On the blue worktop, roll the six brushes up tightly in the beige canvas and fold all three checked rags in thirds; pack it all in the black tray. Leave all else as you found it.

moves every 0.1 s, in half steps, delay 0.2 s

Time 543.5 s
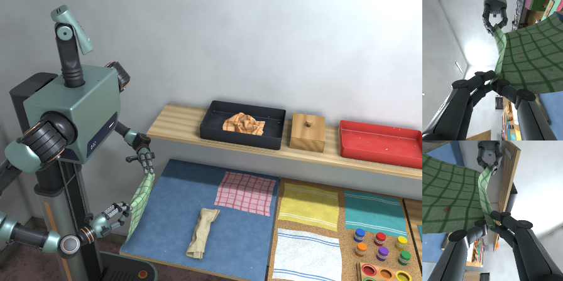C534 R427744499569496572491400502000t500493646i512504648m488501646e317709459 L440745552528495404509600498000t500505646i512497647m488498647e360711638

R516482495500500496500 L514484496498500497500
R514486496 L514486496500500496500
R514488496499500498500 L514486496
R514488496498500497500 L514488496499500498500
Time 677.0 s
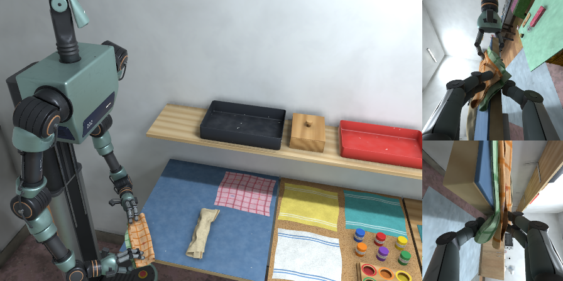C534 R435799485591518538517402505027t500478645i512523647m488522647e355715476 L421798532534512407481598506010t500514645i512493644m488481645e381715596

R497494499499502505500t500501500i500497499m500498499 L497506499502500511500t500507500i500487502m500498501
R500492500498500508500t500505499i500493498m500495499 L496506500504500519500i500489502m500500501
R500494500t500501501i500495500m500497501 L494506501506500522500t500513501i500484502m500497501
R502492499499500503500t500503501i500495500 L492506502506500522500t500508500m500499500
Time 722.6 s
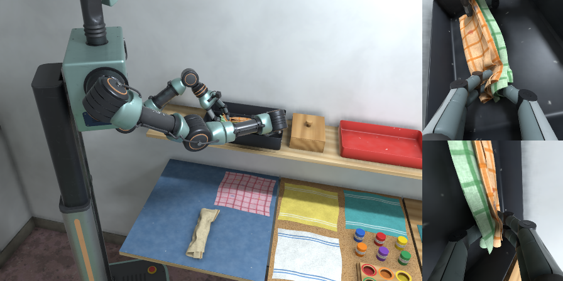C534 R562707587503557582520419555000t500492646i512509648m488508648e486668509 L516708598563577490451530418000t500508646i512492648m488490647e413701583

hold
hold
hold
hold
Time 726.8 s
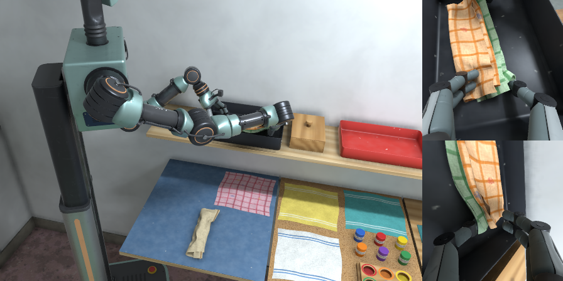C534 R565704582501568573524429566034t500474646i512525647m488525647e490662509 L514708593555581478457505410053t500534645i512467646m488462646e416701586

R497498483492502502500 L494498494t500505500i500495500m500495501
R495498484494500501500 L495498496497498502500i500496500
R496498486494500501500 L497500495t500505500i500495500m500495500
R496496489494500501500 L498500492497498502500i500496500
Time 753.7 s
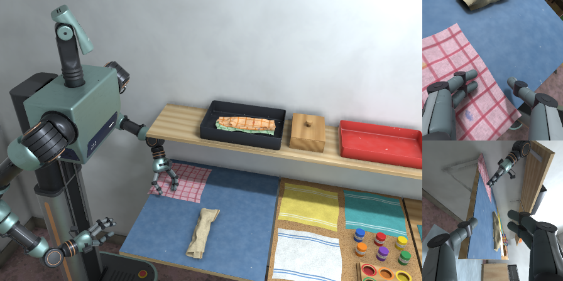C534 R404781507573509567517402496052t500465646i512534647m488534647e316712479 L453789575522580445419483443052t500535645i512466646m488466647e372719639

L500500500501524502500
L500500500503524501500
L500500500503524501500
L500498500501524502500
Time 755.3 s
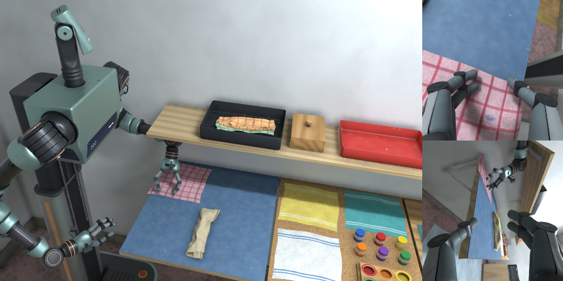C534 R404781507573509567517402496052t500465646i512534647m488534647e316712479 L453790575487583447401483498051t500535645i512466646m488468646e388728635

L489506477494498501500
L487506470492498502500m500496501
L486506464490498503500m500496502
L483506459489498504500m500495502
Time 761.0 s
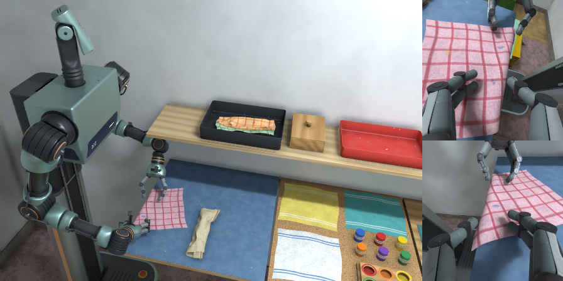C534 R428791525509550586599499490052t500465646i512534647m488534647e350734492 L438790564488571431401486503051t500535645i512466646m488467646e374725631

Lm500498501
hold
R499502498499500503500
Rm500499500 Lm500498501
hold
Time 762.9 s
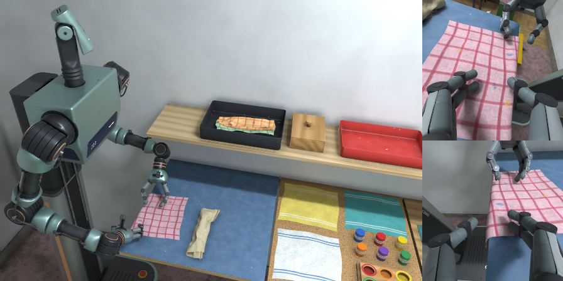C534 R420792518515553584599499483052t500465646i512534647m488535646e340731485 L441790553489567426401487503051t500535645i512466646m488468647e375731616

R490502487497504502500 L505506476497500502500m500490501
R494502485498504504500 L502506480
R497504488m500498500 L501506486
R498504489 L498506489499500503500
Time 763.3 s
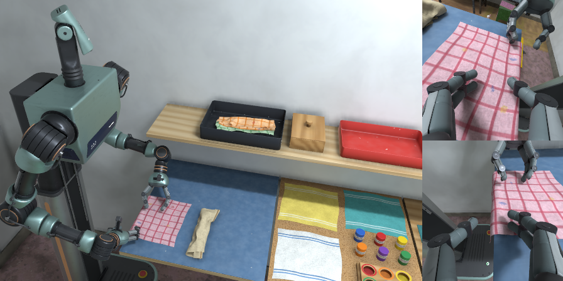C534 R418791515517554582598499481052t500465646i512534647m488534647e337729482 L443790547489564424401487503052t500535645i512466646m488465646e375733611

L499506494m500493502
Lm500494502
Lm500495501
Lm500496501
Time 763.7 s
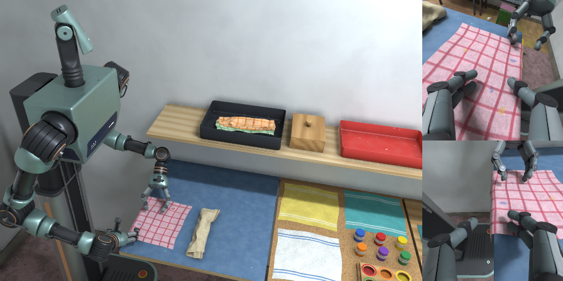C534 R418791513517554582598499480051t500465646i512534647m488533647e337729480 L443790546489564424401487503053t500535645i512466646m488463647e375733610

Lm500497501
Lm500498501
Rm500500499
Lm500499501
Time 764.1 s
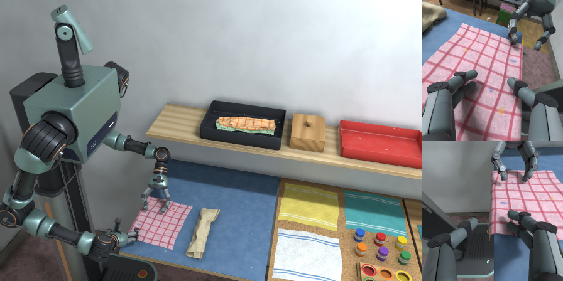C534 R418791513517554582598499480051t500465646i512534647m488533647e337729480 L443790546490564424401487503053t500535645i512466646m488463647e375733610

Rm500501500
Rm500501500 Lm500500501
L497508499500500504500
R499502498498502501500 L497506499
R498498497498502497500 L497500499500500500500m500501500
R496490498497500490500m500501501 L495492503500500496500
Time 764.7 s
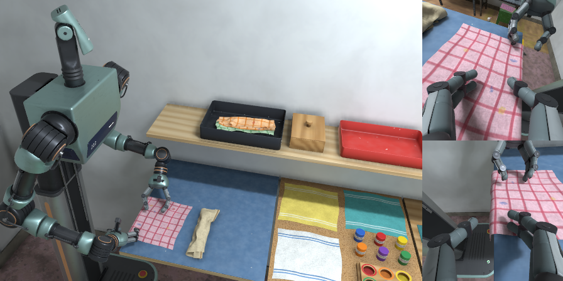C534 R418791513517554582598499480051t500465646i512534647m488533646e337729480 L443790546490563423401487503053t500535645i512466646m488464647e375733610

R496488500497500483500 L493490508500502488500m500502500
R493492504497500479500 L488490516499502482500
R491496505495500475500 L481492523495504475500m500502499
R491496505494502473500 L477492527494506469500
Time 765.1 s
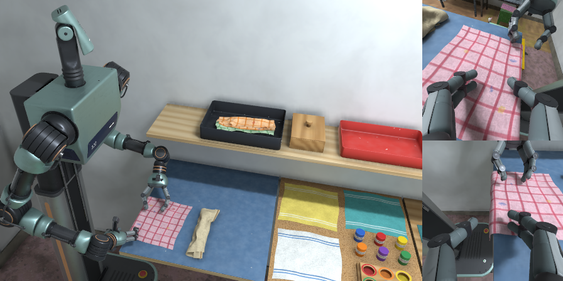C534 R418790513522554581597490480052t500465646i512534647m488534647e332726480 L442789547493564424400494503052t500535645i512466646m488465647e371731613

R493498504497502474500 L477494527494506469500
R495500503497500479500 L481496523495504475500
R495500503496500481500 L485496518494504478500
R497500502497502483500 L486496515495504480500
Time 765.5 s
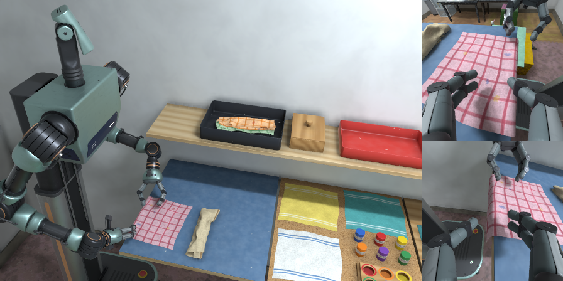C534 R416789514533552579594471480052t500465646i512534647m488534647e328723482 L438787553504561421401515507051t500535645i512466646m488466646e364724622

R495500503497502483500 L485496518495504480500
R494500501497500483500 L486496515495504480500
R496502500497500483500 L487498514495504480500
R497502502497500483500 L487498514495504480500
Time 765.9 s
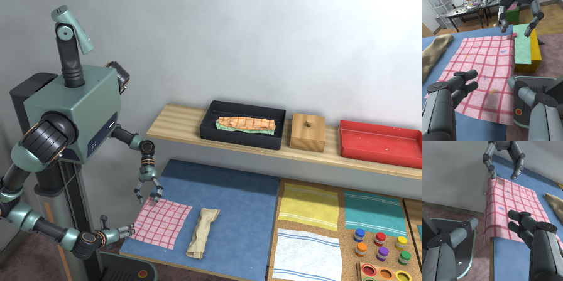C534 R415789515540549577589459480052t500465646i512534647m488534647e325720483 L435786556511557418405531509051t500535645i512466646m488466646e360718628

R497502502497500483500 L487500514496504481500
R496502500495500484500 L488500511496504481500
R496502500495502484500 L488502511495504480500
R496502500497502483500 L488502511495504480500
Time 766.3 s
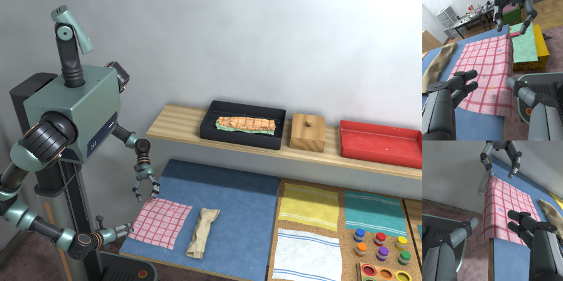C534 R414790515546545576583447481052t500465646i512534647m488534647e323719483 L432786559516552416411545511051t500535645i512466646m488466646e358714632

R496502500496500481500 L490502510495504480500
R496504500496500481500 L491506512496504481500
R497504499496500481500 L490506510496506481500
R496506500496500481500 L488506511495506480500
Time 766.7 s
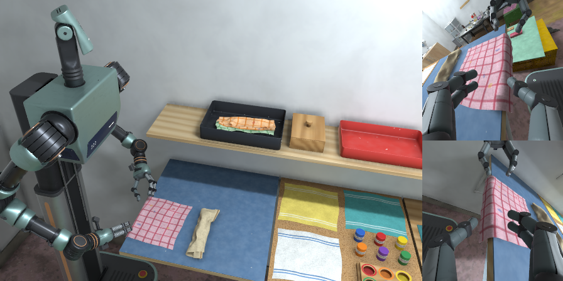C534 R413790515552541575575436483052t500465646i512534647m488534647e322718484 L429786562521546414419558512051t500535645i512466646m488466646e357712634

R496506500496500481500 L490508510495504480500
R496506500496500481500 L490510510493504481500
R496506500496500481500 L492510509493506481500
R497506502496500481500 L492508509495504480500
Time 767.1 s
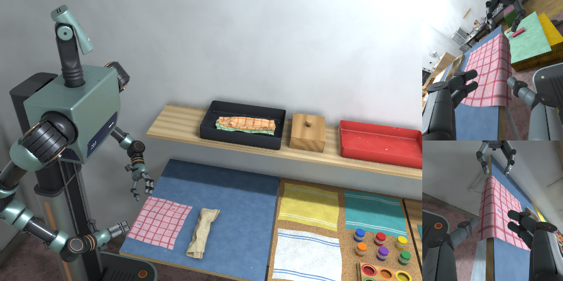C534 R412791515558535574565426485052t500465646i512534647m488534647e322718485 L427788564524540412429570512051t500535645i512466646m488466646e357712634

R497506502496500481500 L491508508495504480500
R496506500497500483500 L492510507495504480500
R496506500495500484500 L494510506496504481500
R496506500494500482500 L494510506496504481500
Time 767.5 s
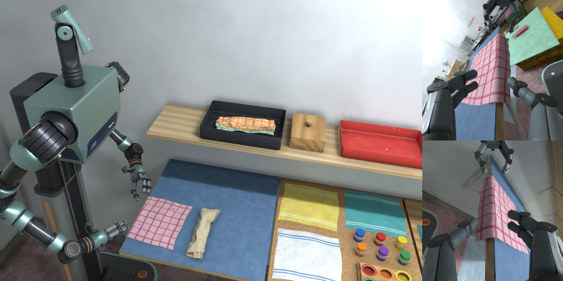C534 R411793516562529573554417487052t500465646i512534647m488534647e322718485 L425790566527532409441580511051t500535645i512466646m488466646e358713634

R496506500496500481500 L496510505495504480500
R497508499497498483500 L498510504493504481500
R498508501497498483500 L498510504494504482500
R497508502497498483500 L498510504496504481500
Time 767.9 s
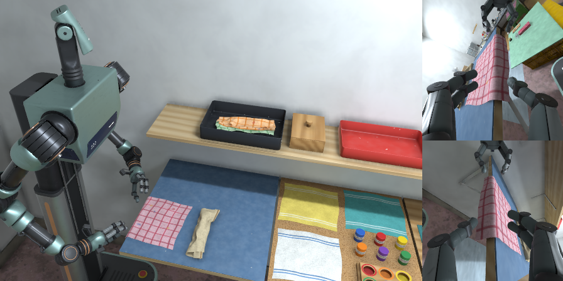C534 R410794516566523572542410490052t500465646i512534647m488534647e324720486 L424792568528524407454589509051t500535645i512466646m488466646e360716632

R496508500497500483500 L497512502496504481500
R497508499495500484500 L497512502496504481500
R497508499495498484500 L497512502496504481500
R498508501496498481500 L499512503496504481500
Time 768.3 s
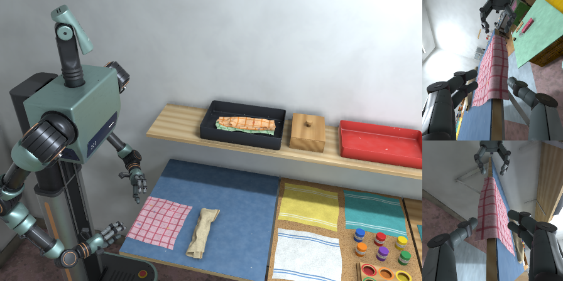C534 R409796516568516572530405492052t500465646i512534647m488534647e327722486 L423794568529517406468594507051t500535645i512466646m488466646e362719629

R499510498495500480500 L498514504494504478500
R497512499495500480500 L497516502493504476500
R498512501495500480500 L498514501495502480500
R498510501495500484500 L498512501495502484500
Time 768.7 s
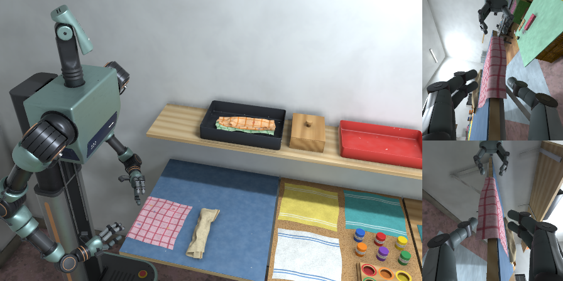C534 R409798516569509572516401496052t500465646i512534647m488534647e331725485 L422797569528508404483599504051t500535645i512466646m488466646e367724626

R500508500497500488500 L497508499497500488500
R500506500497500490500 L501504497499500491500
L502502499500500496500
hold
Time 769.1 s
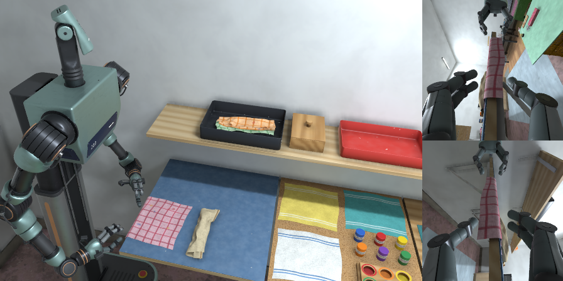C534 R409800516570502572504400499052t500465646i512534647m488534647e334727485 L421799569528503404495600501051t500535645i512466646m488466646e370727624

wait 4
R499500498 L500500500
hold
L500500500
R500500500
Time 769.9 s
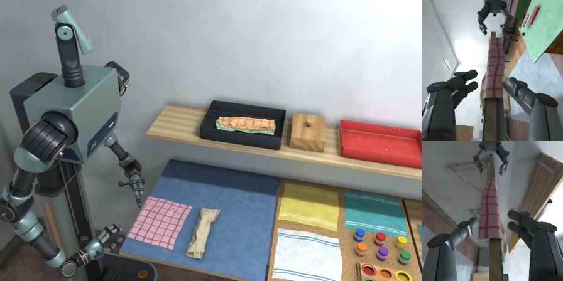C534 R408800516570502572504400500052t500465646i512534647m488534647e334727485 L422800569528502404496600501051t500535645i512466646m488466646e371727624

hold
Rt500498500i500502500m500502500
R509504499 L508500498
R519512496t500498500i500502500 L516502495
R528514496t500498500i500502500m500502500 L522504494
R531508494 L526502492t500499500i500501500m500501500
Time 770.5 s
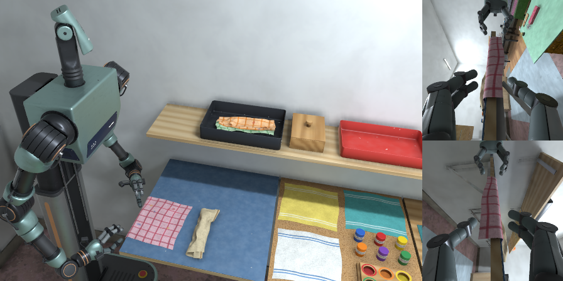C534 R410801516570502572504400500055t500463646i512535647m488536647e336729484 L423800569528502404496600501051t500535645i512466646m488466646e372727624

R533504493 L527502491
R531500494500498500500t500501500i500499500m500499500 L526502492i500502500
R530498492t500501500i500499500 L527500494t500497499i500502500m500502500
R528496493t500503500i500497500m500497500 L524498493t500498500m500501500
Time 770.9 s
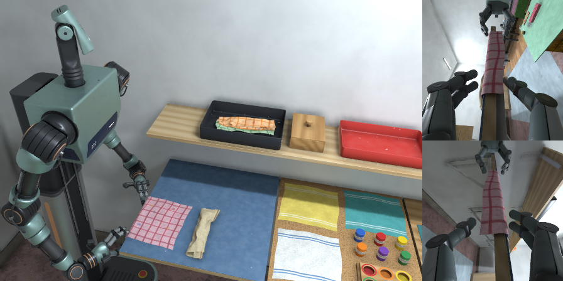C534 R417803515569502572503400500057t500462646i512536647m488537647e341731484 L429801567528502404496600501050t500534646i512466646m488467646e375729623

R520492495t500504500 L518494494t500496500i500502500m500502500
R511488498t500502500 L510492497t500499500
R499486498t500502500i500498500m500498500 L501490502t500498500i500502500m500502500
R491484501t500507499i500494499m500493499 L495490503t500493498i500506499m500506499
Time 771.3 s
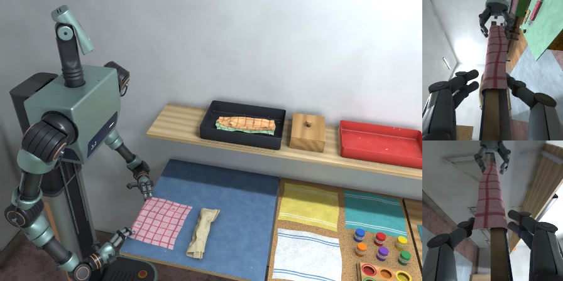C534 R421801514569502572504400500052t500465646i512534647m488534647e342732483 L433800566528502404496600501045t500531645i512468646m488469646e376730622

R486486504t500504500i500495500m500495500 L489492502t500500501i500500501m500500501
R481488504t500505499i500496499m500496499 L488492503t500495500i500503500m500504500
R481490504t500501500i500499500m500499500 L488490503t500500501i500500501m500501501
R481492504t500503500i500498500m500498500 L489492502t500497500i500503500m500503500
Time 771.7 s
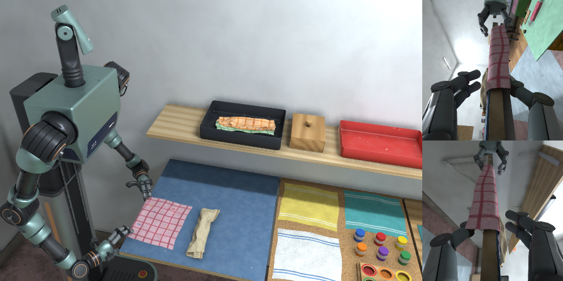C534 R418798514569502572504400500042t500470645i512529646m488529647e338730484 L431798567528502404496600501040t500528645i512471647m488471647e374728624

R484490505t500507498i500495499m500495499 L491492501t500493498i500507499m500506499
R483490503t500504500i500496500m500496500 L492492502t500489497i500509498m500509498
R485490502t500504501i500496501m500496501 L492492502t500499500i500501500m500502500
R488490503t500502501i500497501m500497501 L494492501t500502501i500500501m500500501
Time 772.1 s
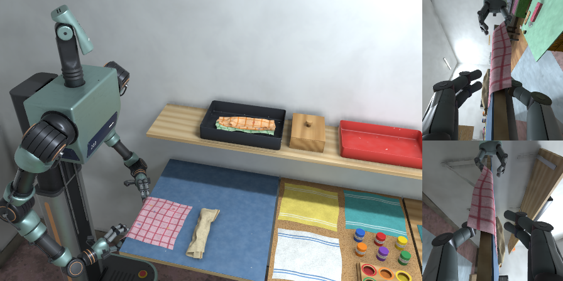C534 R414796515569502572504400500033t500475644i512526646m488526646e334727485 L429796568528502404496600501027t500521644i512477646m488477646e372727625

R492492502t500504500i500496500m500496500 L497492499t500498500i500503500m500503500
R496494500t500503500i500495500m500495500 L497492499t500499501i500504500m500503500
R498496501t500504499i500497499m500496499 Lt500499500i500502499m500502499
Rt500501500i500499500m500498500 Lt500494499i500506499m500506499
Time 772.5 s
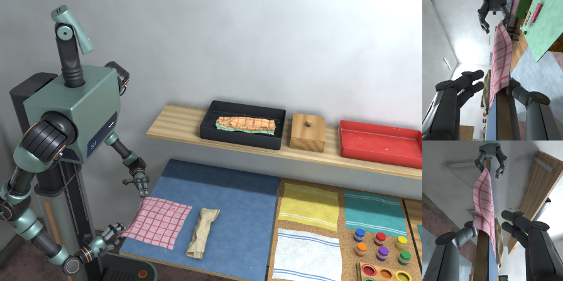C534 R412795516569502572504400500026t500479645i512522646m488522647e332726485 L427795568528502404496600501023t500520644i512479646m488480646e370726626

Rt500503499i500497499m500497499 Lt500501500i500499500m500500501
Rt500500501i500500501m500499500 Lt500495499i500504500m500504500
Rt500503500i500498500m500498500 Lt500503501i500499501m500498501
Rt500499501i500500501m500500501 Lm500499500
hold
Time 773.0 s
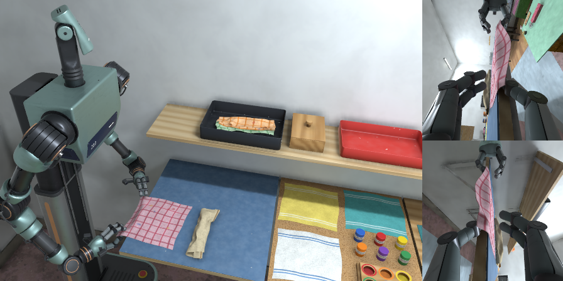C534 R412794516569502572504400500021t500481645i512519646m488519646e332726485 L427795568528502404496600501018t500517644i512482646m488483646e370726626

hold
hold
hold
R499502498t500503500i500497500m500497500 L500502500t500498500i500503500m500503500
R499504498t500504499i500496499m500496499 Li500502500m500502500
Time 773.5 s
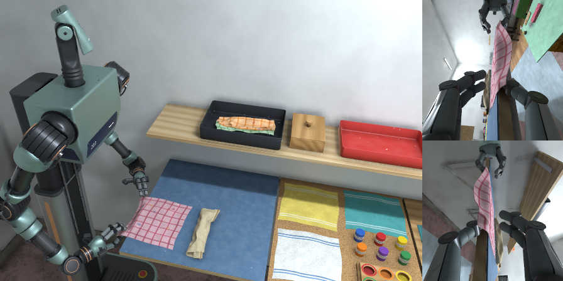C534 R412794516569502572504400500022t500480646i512519647m488519647e332726485 L427795568528502404496600501022t500520645i512481646m488481646e370726626

Rt500503500i500496500m500496500 L502504499t500493498i500505498m500505498
R502504499t500503499i500497499m500497499 L502504499t500496500i500504500m500504500
R502506499t500507497i500494498m500494498 L500506500t500497501
R500506500t500504500i500495500m500495500 L500506500t500498501i500502501m500502501
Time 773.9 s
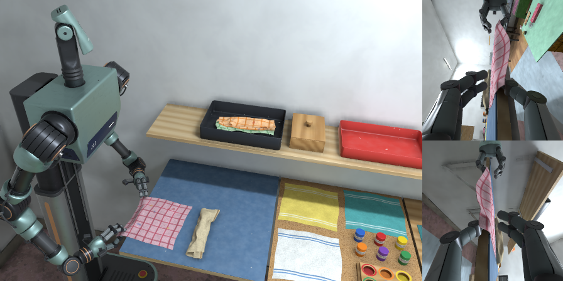C534 R412795516569502572504400500014t500484645i512515647m488515647e333726485 L427796568528502404496600501013t500515644i512485645m488485645e371726625

R500504500 Lt500497501i500504501m500504501
Rt500501502i500497501m500497501 Lt500495500i500504500m500504500
Rt500503501i500496500m500496500 Lt500495500i500505500m500505500
R500498500t500504500i500495500m500495500 Lt500495500i500506500m500506500
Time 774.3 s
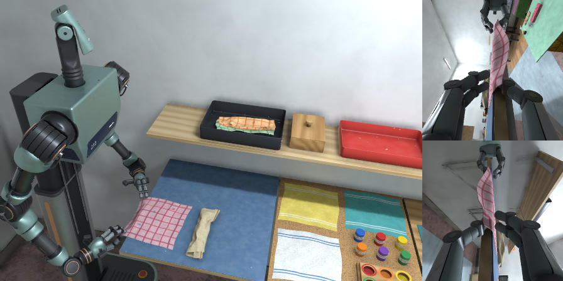C534 R412796516569502572504400500006t500488645i512511647m488510647e333727485 L427796568528502404496600501007t500512646i512489647m488488647e371727625

R497494499t500505500i500495500m500495500 L496496498t500495500i500505500
R494490497t500505500i500495500m500495500 L494490497t500495500i500505500m500505500
R491486496t500505500i500495500m500495500 L492486498t500495500i500506500m500506500
R491484496t500506500i500494500m500494500 L492484498t500495500m500506500
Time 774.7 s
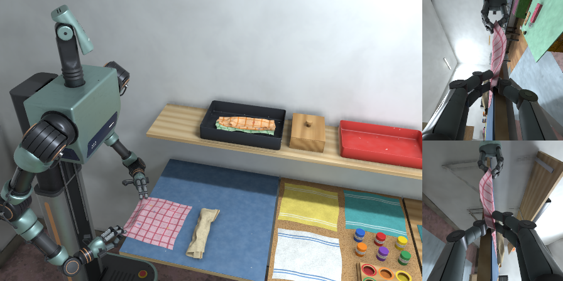C534 R412795516569502572503400500000t500492646i512506647m488506647e332726485 L427796568528502404496600501000t500507646i512494647m488494647e370726625

R494482497t500504499i500497499m500496499 L489480497t500494498i500505498m500505498
R495478496t500511495i500491496m500491496 L490478494t500486494i500511495m500511495
R493474495t500518491i500486493m500485493 L488476495t500480489i500516492m500516492
R494472494t500520489i500484492m500483491 L488472495500502500500
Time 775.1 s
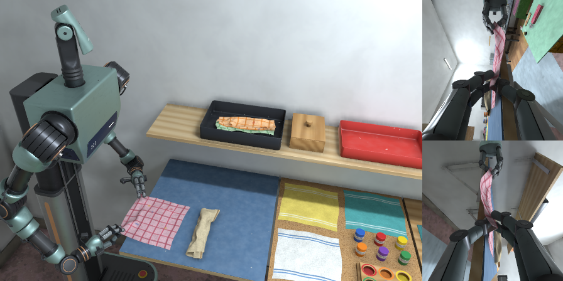C534 R410792515569502572504400500000t500493647i512505648m488505648e329723484 L424792567528502404496600501000t500506647i512495648m488495648e366723627

R494472494m500483492 L488470495
R496468493502498499500 L488468495
R494468494 L491468496497502499500
R495470496 L494470497
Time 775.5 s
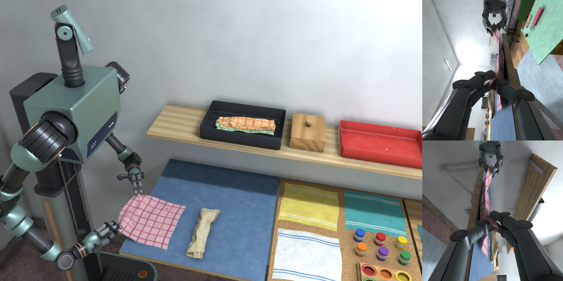C534 R408785514568502573503400500000t500495646i512503647m488504648e324720483 L421785566527502404496600501000t500505646i512496647m488496648e361718629

R498470497 L495470496
R498468497499498498500 L495468496500502500500
R496468498 L496468498501502497500
R496468498501498497500 L496468498
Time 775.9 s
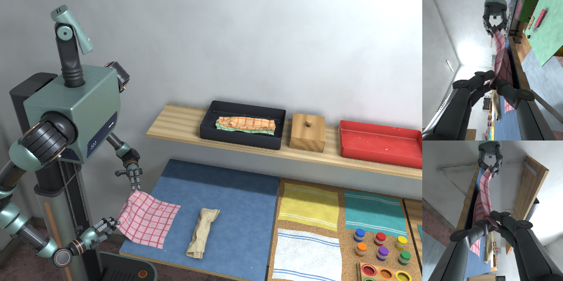C534 R407778513568502574503400500000t500495646i512503647m488504648e320716482 L420778565526501403496600500000t500505646i512496647m488496648e358714632

R498468497 L496468498499500498500
R498468497501500497500 L498468497499500498500
R498468497 L498468497498502497500
R496470498499500498500 L499470498
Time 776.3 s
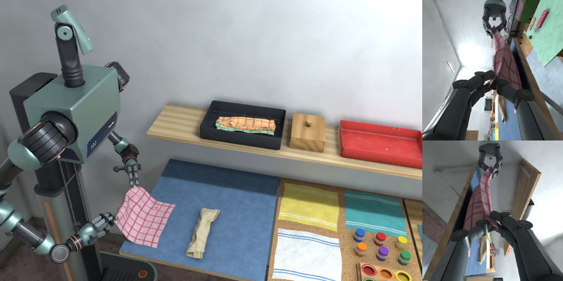C534 R406771513567501574501400500000t500495646i512503647m488504648e316712480 L419772565526501403498600501000t500505646i512496647m488496648e356710635

R499474498499498498500 L502474499
R500474500 L501476497
R502476499 L499476498
R502480499 L500478500
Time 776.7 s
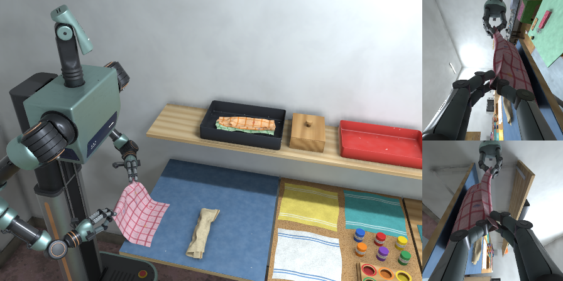C534 R406765512566500575500400500000t500495646i512503647m488504648e313708478 L419766564525500403499600500000t500505646i512496647m488496648e354706638

R502482499 L502482499
R502482499 L502482499
R500484500 L502484499
R500486500 L502486499
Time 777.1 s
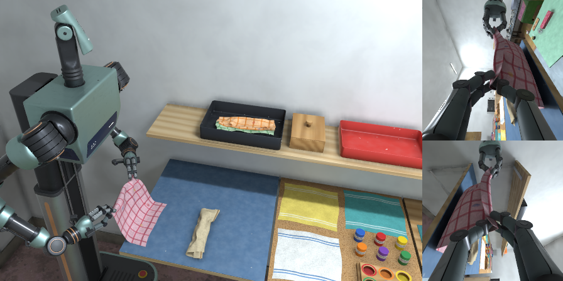C534 R406761512567500575500400500000t500495646i512503647m488504648e311706477 L419761564525500403499600500000t500505646i512496647m488496648e354703640

R502492499
hold
hold
hold
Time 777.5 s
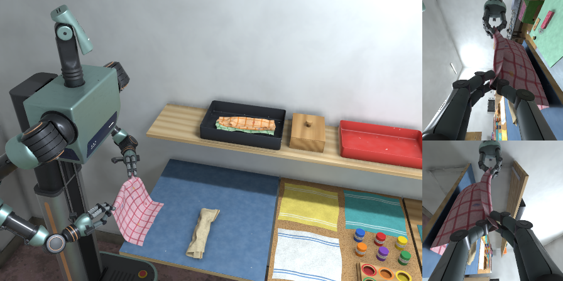C534 R406759512567500575500400500000t500495646i512503647m488504648e310704476 L419760564525500403499600500000t500505646i512496647m488496648e354702642

hold
hold
R503500498
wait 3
R506500499502502508500 L507500500502500508500
R511500496505502516500 L513500499505498516500
